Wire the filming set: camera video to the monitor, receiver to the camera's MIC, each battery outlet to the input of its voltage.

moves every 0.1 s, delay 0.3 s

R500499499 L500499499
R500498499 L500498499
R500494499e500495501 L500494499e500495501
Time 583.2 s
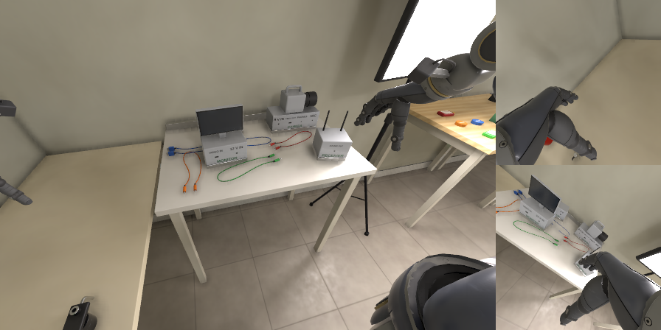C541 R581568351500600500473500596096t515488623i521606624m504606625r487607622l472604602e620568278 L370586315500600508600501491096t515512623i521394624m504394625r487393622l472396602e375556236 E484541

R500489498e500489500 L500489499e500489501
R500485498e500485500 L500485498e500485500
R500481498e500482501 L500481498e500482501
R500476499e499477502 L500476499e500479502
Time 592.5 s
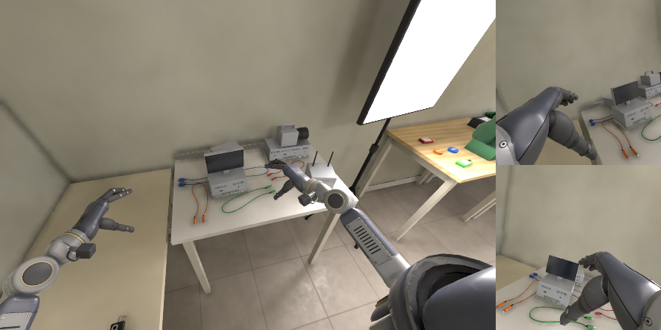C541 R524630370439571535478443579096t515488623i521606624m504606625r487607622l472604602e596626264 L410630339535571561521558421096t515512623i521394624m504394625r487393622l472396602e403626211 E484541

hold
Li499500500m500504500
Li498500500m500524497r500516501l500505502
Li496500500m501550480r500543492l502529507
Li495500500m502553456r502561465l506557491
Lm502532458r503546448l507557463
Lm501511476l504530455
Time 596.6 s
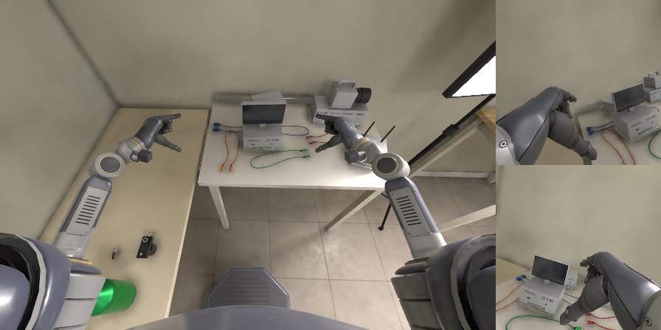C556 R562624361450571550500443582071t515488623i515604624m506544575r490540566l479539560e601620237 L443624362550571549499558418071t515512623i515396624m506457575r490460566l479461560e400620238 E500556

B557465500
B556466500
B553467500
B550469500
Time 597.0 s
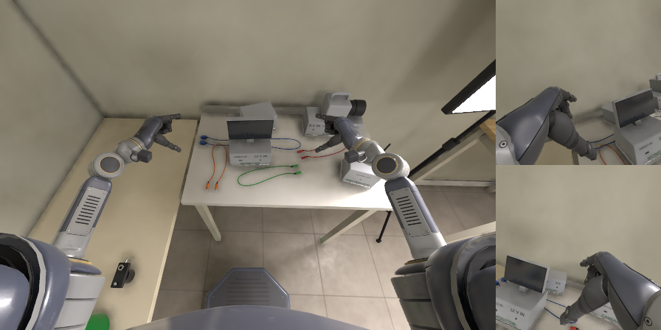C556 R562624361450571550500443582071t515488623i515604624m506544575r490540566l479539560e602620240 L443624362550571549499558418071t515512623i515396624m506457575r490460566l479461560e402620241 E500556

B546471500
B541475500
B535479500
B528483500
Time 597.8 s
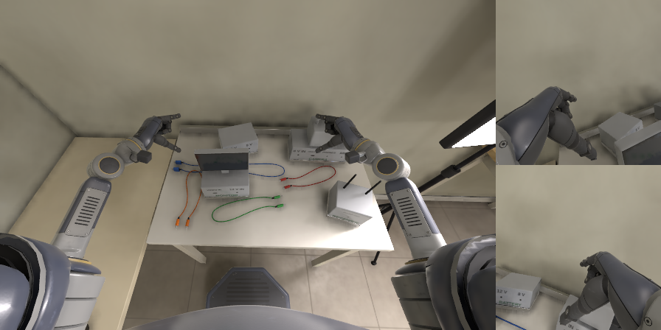C556 R562625360450571550500443582071t515488623i515604624m506544575r490540566l479539560e601620237 L443624360550571549499557418071t515512623i515396624m506457575r490460566l479461560e400620238 E500556

hold
hold
hold
hold
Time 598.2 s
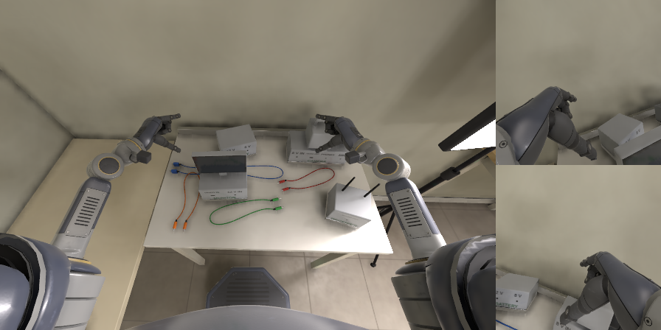C556 R562624360450571550500442582071t515488623i515604624m506544575r490540566l479539560e602620239 L443624361550571550499558418071t515512623i515396624m506457575r490460566l479461560e402620240 E500556

hold
hold
hold
hold
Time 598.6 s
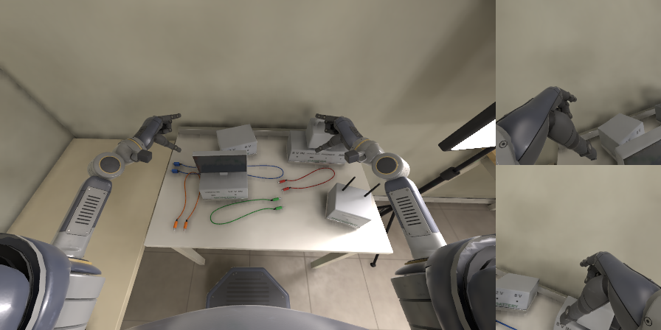C556 R562624361450571550500443582071t515488623i515604624m506544575r490540566l479539560e602620239 L443624361550571549499557418071t515512623i515396624m506457575r490460566l479461560e401620240 E500556

R497508498497499499500t500505501i500495501
R494520497493498499500t500512501i500488501
R489533495489496499500t500513501i500488500
R486543494485494498500t500511498i500492498e505496511
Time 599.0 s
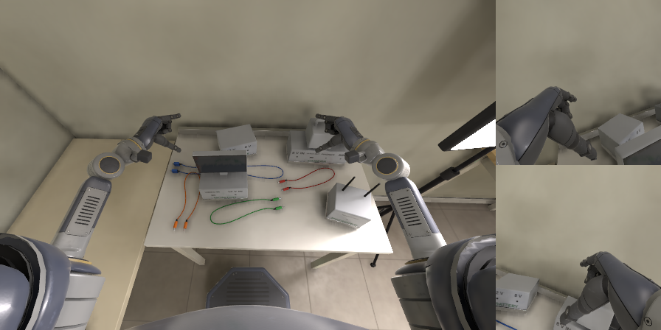C556 R562625361450571549500443582071t515488623i515604624m506544575r490540566l479539560e602620239 L443624361550571549499558418071t515512623i515396624m506457575r490460566l479461560e402620241 E500556

R484548493483494497500t500510492i500491487e506495516
R484548492484494497500t500513484i500488483e504496518
R483548492484494497500t501510485i501490485e502496521
R484549493483494497500t501511490i501491493
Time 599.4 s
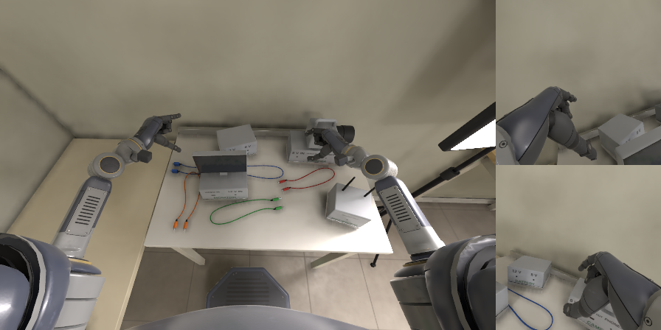C556 R556641358449580531493460591047t515504623i515588624m506544575r490540566l479539560e603619242 L443624361550571549499557418071t515512623i515396624m506457575r490460566l479461560e402620240 E500556

R484549493483494497500t501511496i501490499
R484549493484494497500t501511499i501490500
R485548494485494497500t501508500i501495500e491499530
R487545495487495498500t500501500i501497499e489499529
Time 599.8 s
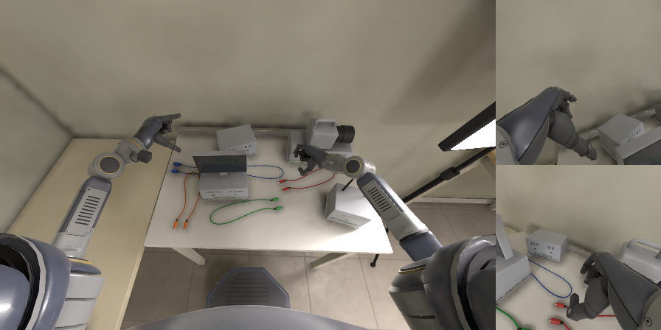C556 R549664354451587504482485597024t517519607i517573607m506544575r490540566l479539560e604618251 L443624361550571549499558418071t515512623i515396624m506457575r490460566l479461560e402620240 E500556

R492534496492498498500t500507496i502488494m500500497r500500498l500501498
R496522497497499499500t500500499i500499501m500500499r500500499l500501500
R499510498t500502499i500498500
Rt500498502i499505503m500500502r500500501l500500501
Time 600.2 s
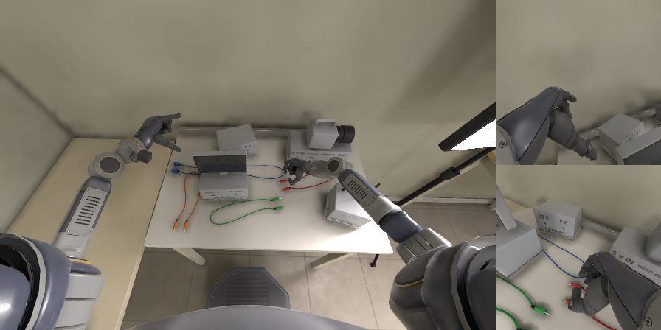C556 R543685351455587481474507596012t517528606i518565607m506543574r490540566l479539560e600618264 L443624361550571549499557418071t515512623i515396624m506457575r490460566l479461560e402620240 E500556

hold
hold
hold
hold
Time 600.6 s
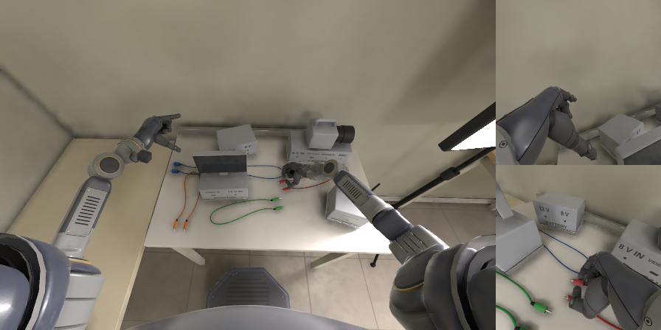C556 R542689350455587480474509596009t517530606i518563607m506543574r490540566l479540560e597619266 L443624361550571549499558418071t515512623i515396624m506457575r490460566l479461560e402620240 E500556

R500499500
hold
hold
hold
R500506504500498500500
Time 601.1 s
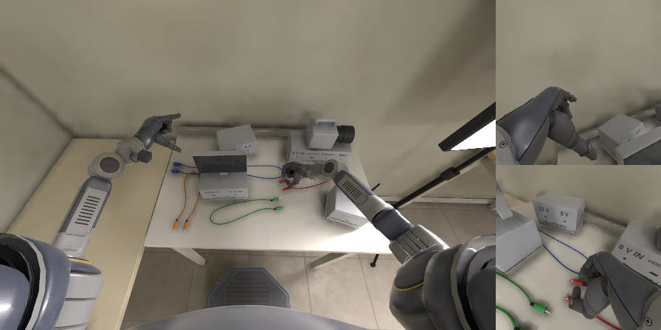C556 R542689351455587480474508596010t517529606i518565608m506543574r490540566l479539560e597619266 L443624361550571549499558418071t515512623i515396624m506457575r490460566l479461560e402620240 E500556

R499513508500497500500
R499517509500496500500
R499518509500496500500
R499514506
R499510503
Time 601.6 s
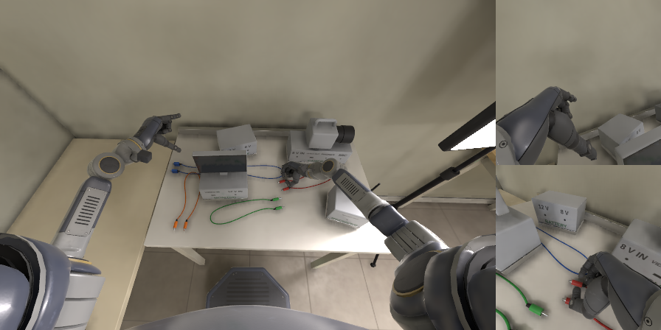C556 R542692353456587479471509595010t517529606i518565608m506543574r490540566l479539560e595619269 L443624361550571549499558418071t515512623i515396624m506457575r490460566l479461560e402620240 E500556

R499506503
R499503505
R499503505
R499503505i499503501
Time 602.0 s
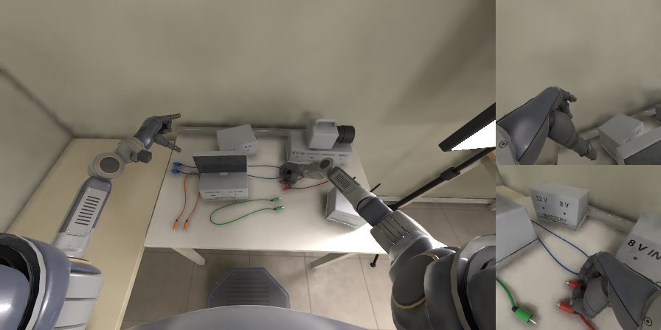C556 R542699356456587477468509594010t517529606i518565608m506543574r490540566l479539560e589620275 L443624361550571549499557418071t515512623i515396624m506457575r490460566l479461560e402620240 E500556

R499504503i499505502
R500504500
Ri498508505
Ri498509505
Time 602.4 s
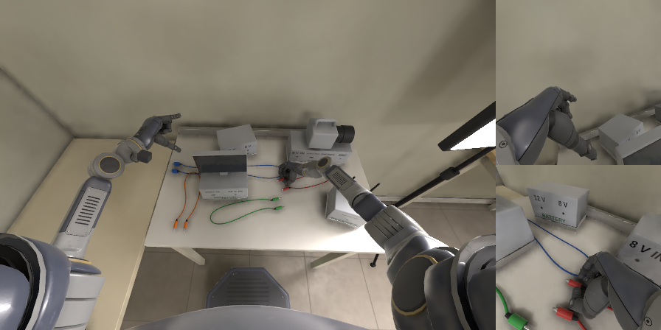C556 R541700359456587477468508594008t517529606i518561605m506543574r490540566l479539560e587619278 L443624361550571549499558418071t515512623i515396624m506457575r490460566l479461560e402620241 E500556

R500503499i497510506
Ri497511506
hold
Ri497512506
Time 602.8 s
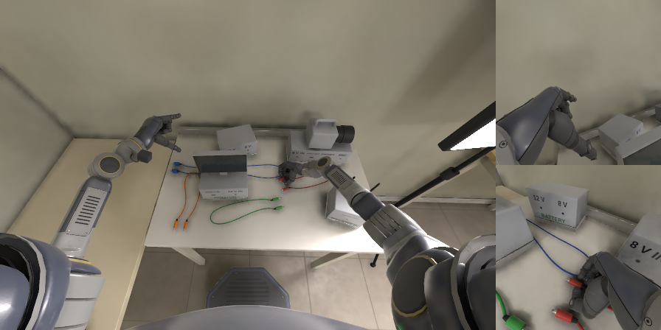C556 R541700359456587478468508594008t517529606i519561605m506543574r490540566l479539560e587619279 L443624361550571549499558418071t515512623i515396624m506457575r490460566l479461560e402620241 E500556

R500505499i497513506
R500506499i497514506
R500507499i496515507
Ri496516507
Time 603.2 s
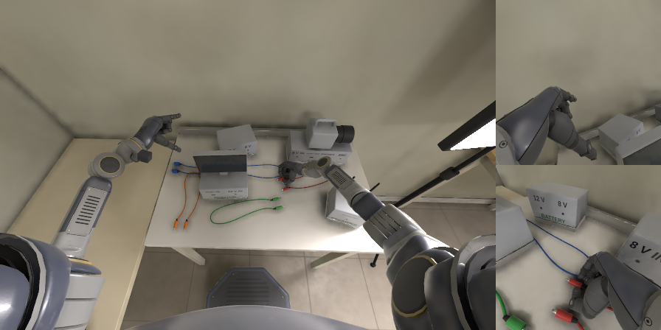C556 R541700359456587478468508594008t517529606i518561606m506543574r490540566l479539560e587619279 L443624362550571549499558418071t515512623i515396624m506457575r490460566l479461560e402620241 E500556

Ri496517507
hold
Ri496518508
R501505499i496519508
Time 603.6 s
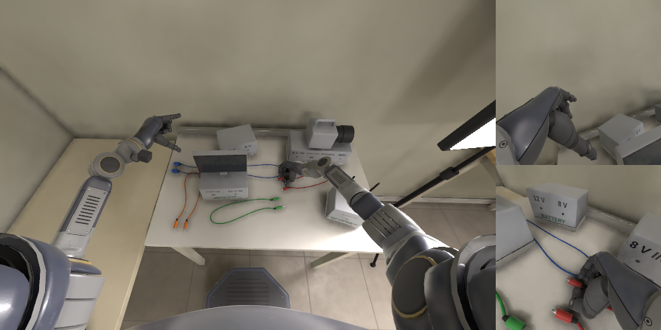C556 R541700360456587478468507594008t517529606i518561606m506543574r490540566l479539560e586620280 L443624362550571550499558418071t515512623i515396624m506457575r490460566l479461560e402620242 E500556

R500502499t500501500i496516508
R500502499t500505500i499500503
Ri500496500
Rt500504500i501494500
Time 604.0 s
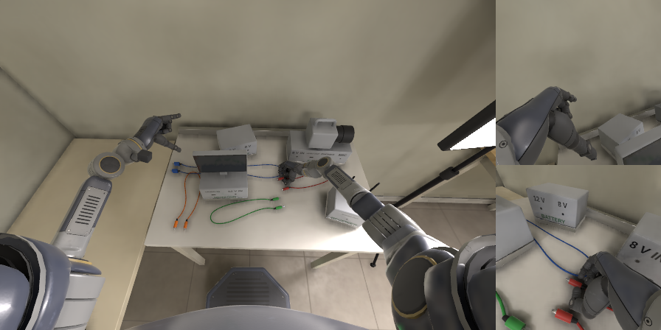C556 R541700360456587479468507594009t517529606i518562607m506543574r490540566l479539560e586620280 L443624362550571550499558418071t515512623i515396624m506457575r490460566l479461560e402620242 E500556

Rt500503500i500495500
Ri500498501
Rt500500499i500498499m500500499
Rt501502498i501496498m500500498r500500498l500500498
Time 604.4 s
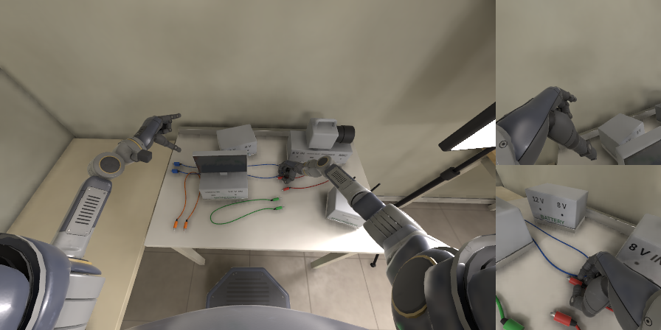C556 R541699360456587478468508594003t517534606i518560607m506543574r490540566l479539560e587619278 L443624361550571549499557418071t515512623i515396624m506457575r490460566l479461560e402620240 E500556

Rt501503498i501495498m500500497r500500497
R500499497t501504498i501495499l500500498
R500494497t500504498i500494498m500500498r500501498l500500498
R500485497t501506497i501494497m500500498e512494498
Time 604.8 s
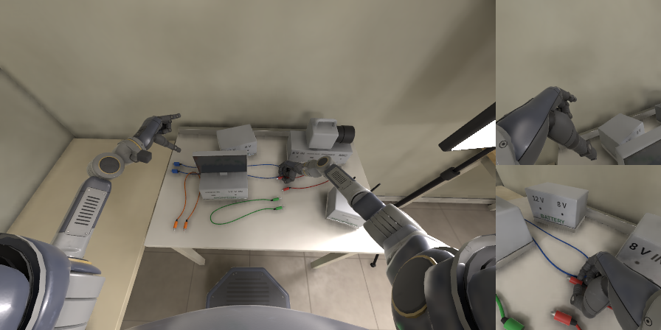C556 R541700359456587478468508594001t517535606i519558607m506543573r490540566l479539559e587619278 L443624361550571549499558418071t515512623i515396624m506457575r490460566l479461560e402620240 E500556

R500474498t500507497i501493497r500501498l501500498
R501477499t501508496i502492496m500500498r500500498l501501498
R501489498t501509496m500500497r500500498
Ri502491495r499501498l500501498
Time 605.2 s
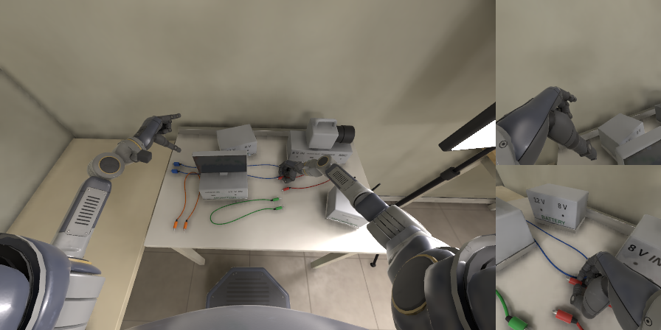C556 R541697358457587477468509594000t518535606i519557607m506543570r490541562l478540557e589618277 L443624361550571549499557418071t515512623i515396624m506457575r490460566l479461560e402620240 E500556

Rt501510495i501490495m500500497r499500497l500500498
Rm500500497r500501497l500500498
Rl500501498
Rm500501498r500501498
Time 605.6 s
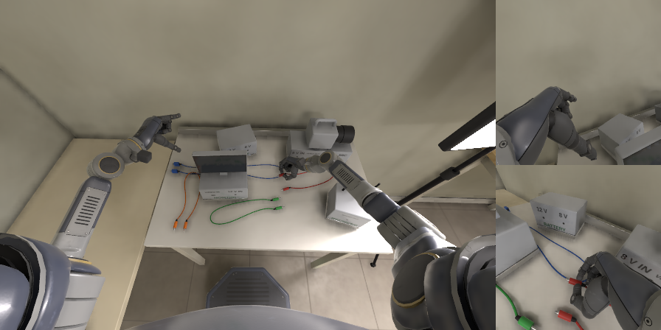C556 R541691358457587477468509594000t518535606i520557608m506543567r490542560l479541554e593617276 L443624361550571549499558418071t515512623i515396624m506457575r490460566l479461560e402620240 E500556

hold
hold
hold
hold
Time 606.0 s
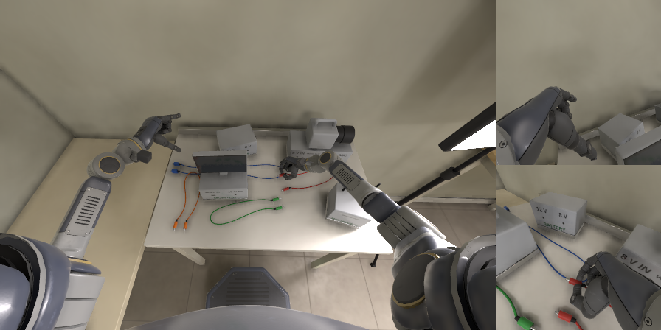C556 R541691358456587477468509594000t518535606i519556608m506544564r490542557l478542552e593617276 L443624361550571549499558418071t515512623i515396624m506457575r490460566l479461560e402620240 E500556

R501498500499503500500
R502497500499507501500
R504497499498512502500
R506498499497516502500
R507498499496517502500
R506498499496517502500
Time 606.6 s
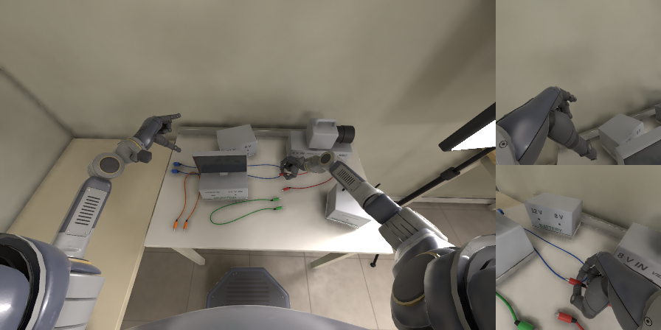C556 R542690359454586479475510596001t518535606i519556608m506544563r490542556l478542552e594617275 L443624361550571549499557418071t515512623i515396624m506457575r490460566l479461560e402620240 E500556

R506498499496518502500e507499493
R506498499497518502500e506499493
R506498500497518502500
R506498500496518503500
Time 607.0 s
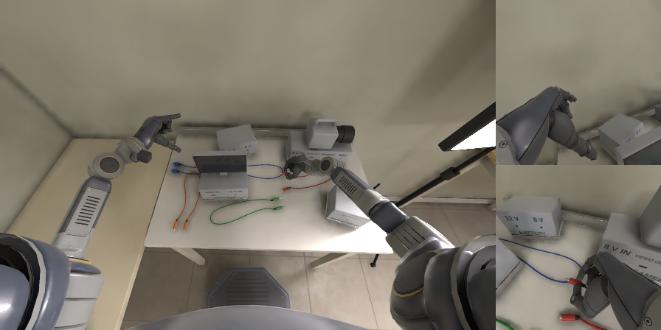C556 R544689359447584488501515599001t518535606i519556608m506544563r490542556l478542552e596618270 L443624361550571549499558418071t515512623i515396624m506457575r490460566l479461560e402620240 E500556

R506498499496518503500
R506499499496518502500
R506498499496518502500
R505498499497518502500
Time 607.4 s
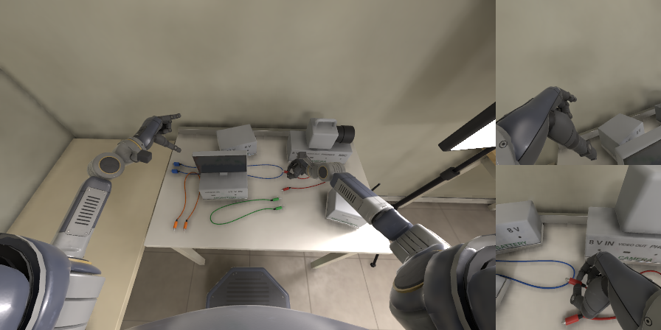C556 R547689360442581498527521594001t518535606i519556608m506544563r490542556l478542552e598619266 L443624361550571549499558418071t515512623i515396624m506457575r490460566l479461560e402620240 E500556

R505499499497518502500
R506498500496518502500e488508495
R506498500496518502500e490507497
R505499499497517503500e488507497
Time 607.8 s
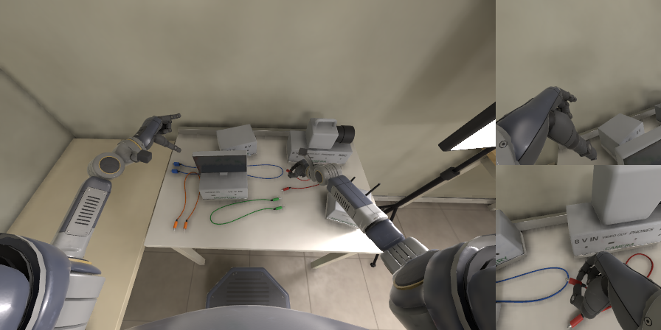C556 R549688360440580509548527584001t518535606i519556608m506544563r490542556l478542552e593624260 L443624361550571549499557418071t515512623i515396624m506457575r490460566l479461560e402620240 E500556

R505498499497517503500e488506498
R505498499496518502500e489505501
R505498499496518502500e490504503
R504498500496518502500e492503505
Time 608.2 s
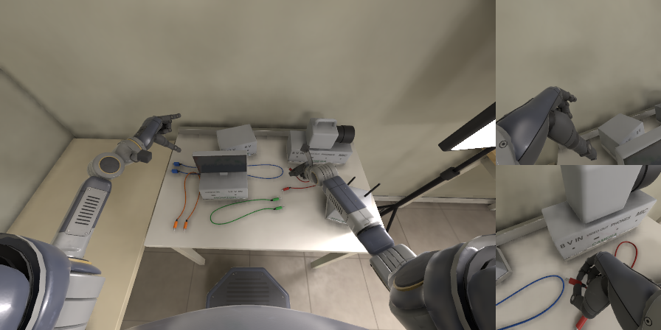C556 R551688361442578522569534564001t518535606i519556608m506544563r490542556l478542552e587628258 L443624361550571549499558418071t515512623i515396624m506457575r490460566l479461560e402620240 E500556

R505498500496518502500e493501506
R505498499497517502500e494500507
R505498499497517502500e496499508
R505498499496518502500
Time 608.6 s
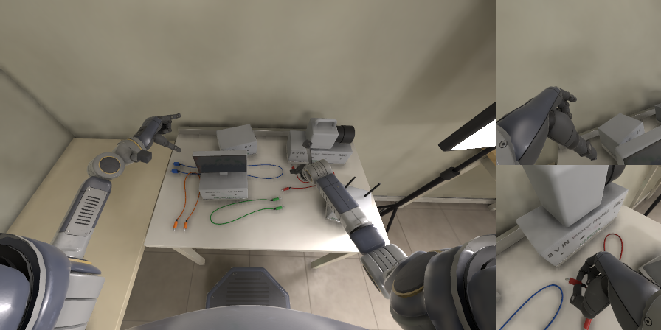C556 R554687362447578533583540540001t518535606i519556608m506544563r490542556l478542552e583630258 L443624361550571549499557418071t515512623i515396624m506457575r490460566l479461560e402620240 E500556

R505498500496518503500
R505498501497517503500
R504499505497514502500
R503499510498510501500
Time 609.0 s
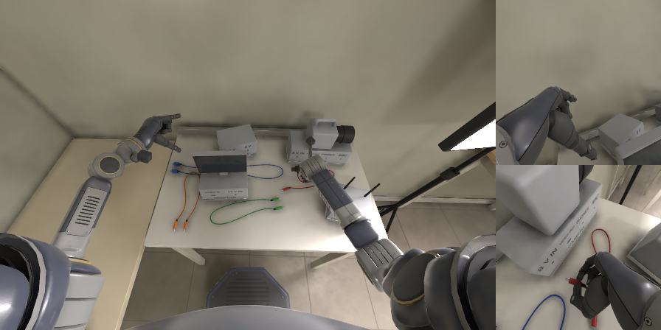C556 R556686362455578542589544514001t518535606i519556608m506544563r490542556l478542552e581630261 L443624361550571549499558418071t515512623i515396624m506457575r490460566l479461560e402620240 E500556

R502499512499505500500
R502499510
R501499505
hold
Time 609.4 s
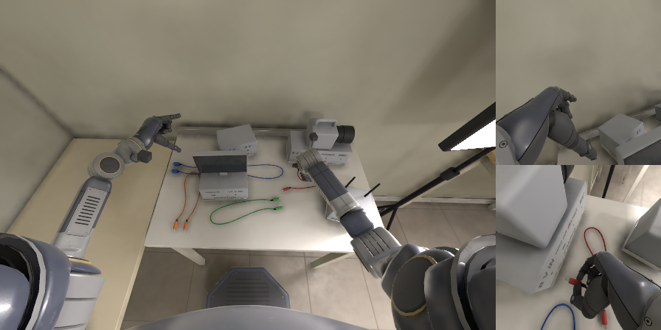C556 R558686366461579547588547495001t518535606i519556608m506544563r490542556l478542552e579628268 L443624361550571549499558418071t515512623i515396624m506457575r490460566l479461560e402620240 E500556

hold
R500499499
hold
R500499501500501501500
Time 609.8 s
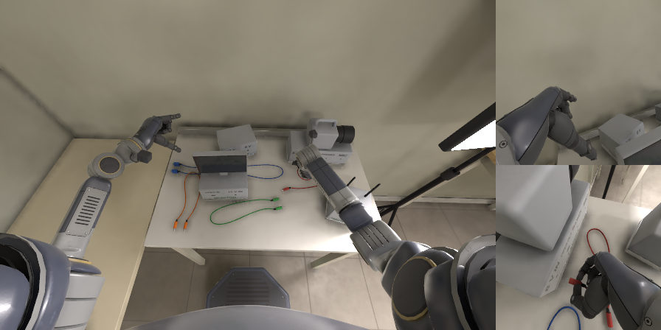C556 R558686368461579547588546494001t518535606i519556608m506544563r490542556l478542552e579627271 L443624361550571549499558418071t515512623i515396624m506457575r490460566l479461560e402620240 E500556

R500498505
R500498507
R501499507
R500499506
R501499505
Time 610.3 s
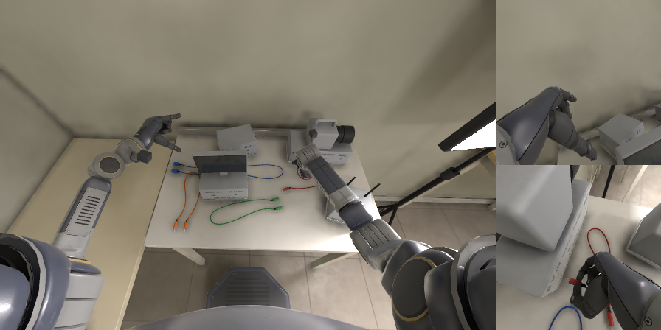C556 R558686369461579548588547494001t518535606i519556608m506544563r490542556l478542552e579626273 L443624361550571549499558418071t515512623i515396624m506457575r490460566l479461560e402620240 E500556

R501499504500501500500
R501499504
R501499503
Rt503512495i502488492m500501499r500501499l500500499
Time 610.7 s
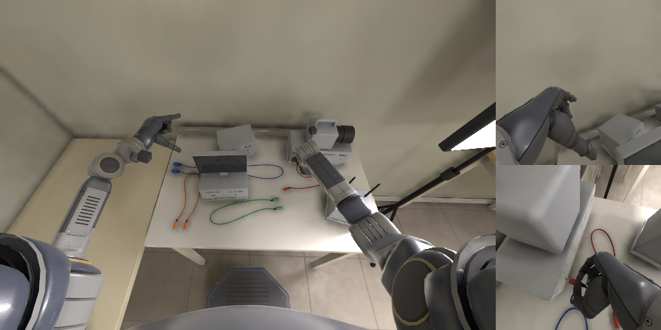C556 R558685372461579548588547494001t518535606i519556608m506544563r490542556l478542552e579624276 L443624361550571549499557418071t515512623i515396624m506457575r490460566l479461560e402620240 E500556

R500499501t503514493i503486490
Rt503516491i503484488
Rt503518489i503483487
Rt503520488i504481486
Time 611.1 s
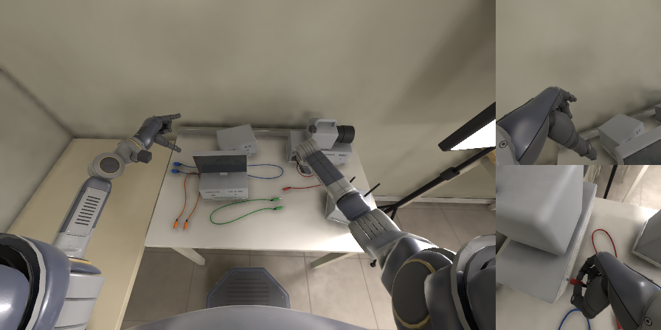C556 R558686374462579548588547493001t517535606i519557608m506545563r490543556l478542551e578624278 L443624361550571549499558418071t515512623i515396624m506457575r490460566l479461560e402620240 E500556

Rt503520487
R500498502t505529478i507474476
R500498505500501500500t505531475i507472473
R499497508500502500500t506532474i508471472e500492512
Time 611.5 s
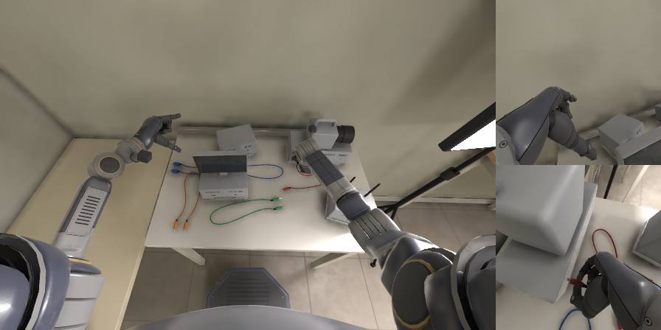C556 R558686374462579548588547493001t518535607i519556608m506545563r490543556l478542551e578624278 L443624361550571549499557418071t515512623i515396624m506457575r490460566l479461560e402620240 E500556

R499496510500502501500
R500496511501502500500i509469471
R501496512501502500500
R501496513501502500500t506526478i509466469
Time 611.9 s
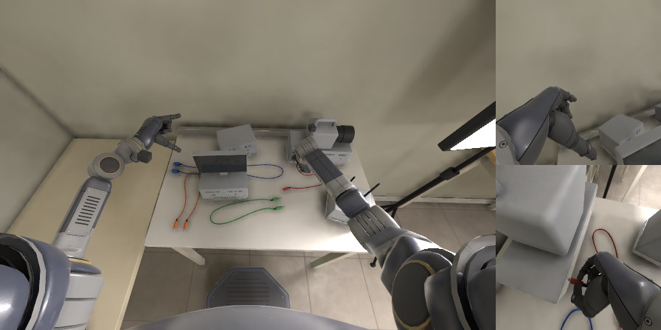C556 R558685375462579548588547491000t517536607i518558608m506545563r490543556l478542551e578622280 L443624361550571550499558418071t515512623i515396624m506457575r490460566l479461560e402620241 E500556

R501494513501502500500
R501494510
Rt507524480i510465467
R502494506502500500500
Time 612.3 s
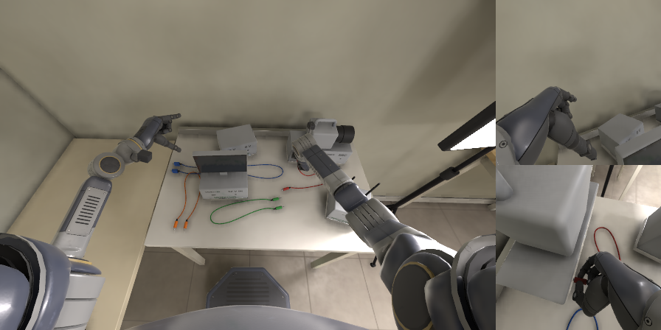C556 R558685378464580548587547487000t516541605i518562609m506545563r490543556l478542551e577620284 L443624362550571549499558418071t515512623i515396624m506457575r490460566l479461560e402620241 E500556

hold
R502494505
R502495503
R501496501501500500500
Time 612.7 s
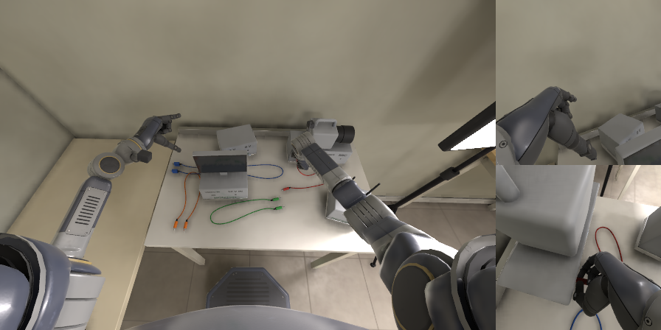C556 R557685379464580549587547486000t516542604i518562609m506545563r490543556l478542551e576620285 L443624361550571549499558418071t515512623i515396624m506457575r490460566l479461560e402620241 E500556

R501498498500500500500
R500499496t507523481
R500499495
hold
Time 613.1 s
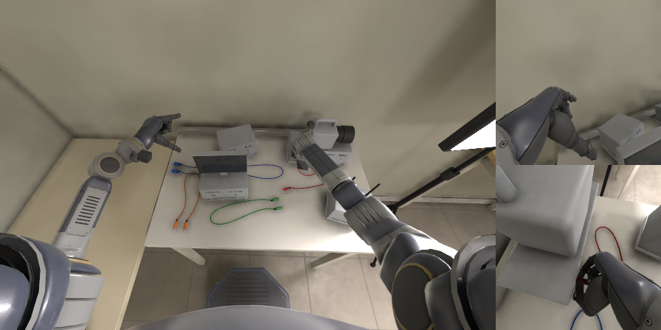C556 R557685379465579549587548486000t516542604i518562609m506545563r490543556l478542551e576620284 L443624361550571549499557418071t515512623i515396624m506457575r490460566l479461560e402620240 E500556

hold
R500499498
hold
hold
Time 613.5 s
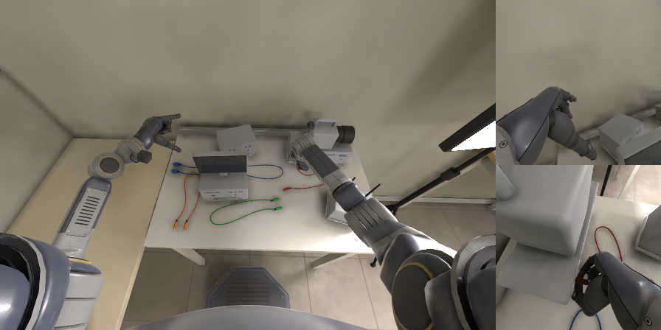C556 R557686378464579549587548486000t518541605i518562609m506545563r490543556l478542551e577621283 L443624361550571549499557418071t515512623i515396624m506457575r490460566l479461560e402620239 E500556

hold
Rt505522484i509467472
R501498497t502511494i504482490
R501498496t500499500i500501500
Rt500499499i500503500
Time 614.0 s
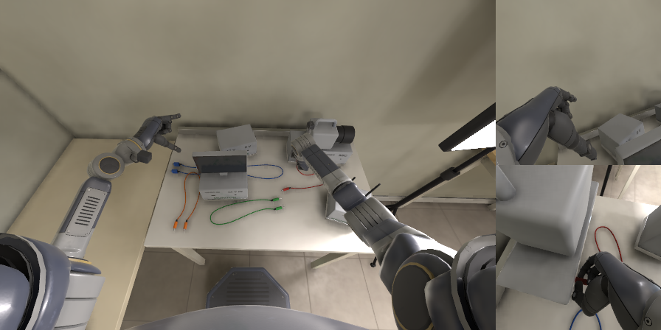C556 R557686378464579549587548486000t518541605i518562609m506545563r490543556l478542551e576621283 L443624361550571549499557418071t515512623i515396624m506457575r490460566l479461560e402620240 E500556

Rt500498499i500505500
Rt500496500i499505500
Rt500490502i499505499m500499504r500499502l500499501
Rt500491502i500501499m500499506r500498506l501498505
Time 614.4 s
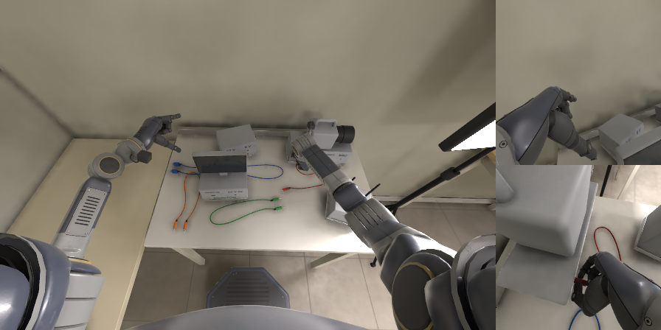C556 R557685377464580549587548486000t518539605i518562609m506545563r490543556l478542551e577621282 L443624361550571549499557418071t515512623i515396624m506457575r490460566l479461560e402620239 E500556

Rm500500506r500499504l501499504
Rt500497500m500500506r500497504l500500504
Rm500499505r500498504l500499504
Ri500499500m500499504l501499504
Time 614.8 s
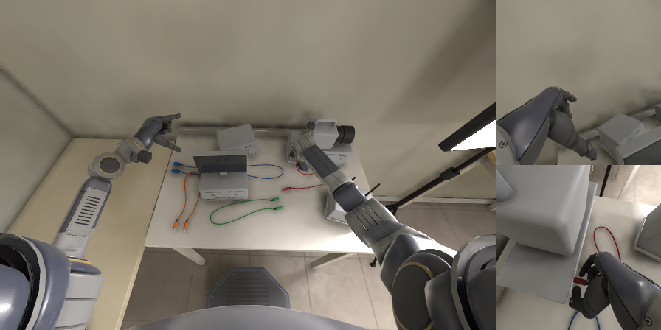C556 R557685377464580549587547486011t518530607i517567608m506544567r490542560l478540554e577621283 L443624361550571549499557418071t515512623i515396624m506457575r490460566l479461560e402620240 E500556

Rr500500502
Rr500500502
Rl500500501
R500499498r500501501
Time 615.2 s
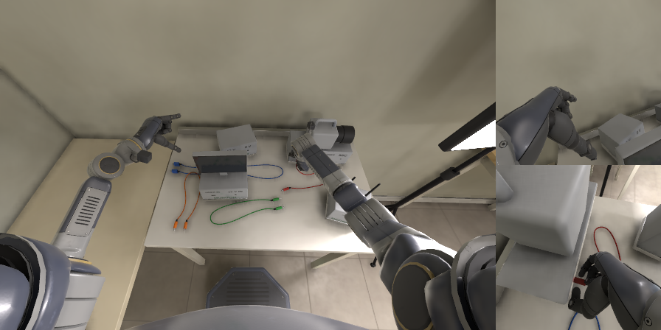C556 R557685377464580549587547486012t518528607i517566608m506543574r490539564l479539559e577621283 L443624361550571549499558418071t515512623i515396624m506457575r490460566l479461560e402620240 E500556

hold
R503495497
R505491495
R506488494
R506488494
R504492496
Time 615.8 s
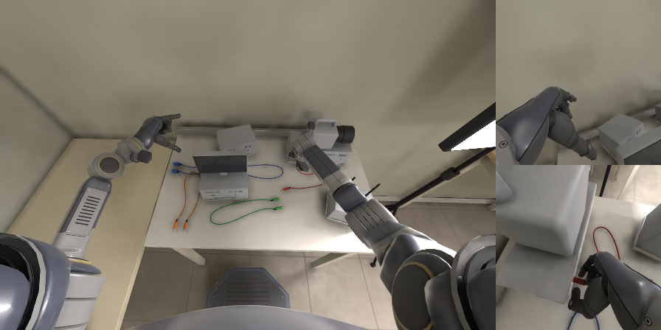C556 R558685377465580549587547486012t518528607i517566608m506543574r490540566l479539560e577621282 L443624361550571549499557418071t515512623i515396624m506457575r490460566l479461560e402620240 E500556

hold
hold
R500499499
hold
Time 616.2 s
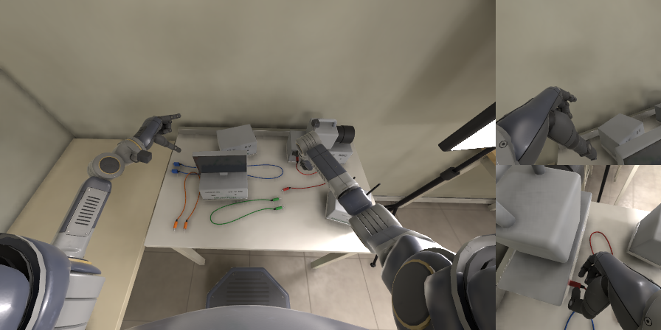C556 R560680375464580549587547486012t518528607i517566608m506543574r490540566l479539560e579622280 L443624361550571549499558418071t515512623i515396624m506457575r490460566l479461560e402620240 E500556

R500498498
R500495498501497499500
R499491496504493496500
R497486494506490494500
R496483493507487493500
